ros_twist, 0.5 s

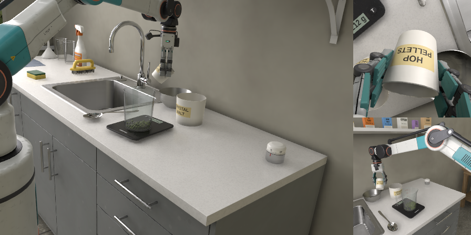R 821 261 194, -1 0 -100, 65 76 -1, 67. Camera -135 -877 514, 64 69 -34, 75 -65 7

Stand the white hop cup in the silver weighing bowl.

twist: {linear: {x: 0.087, y: 0.038, z: -0.026}, angular: {x: -0.33, y: -0.49, z: 0.37}}
gripper: {position: 0.055}
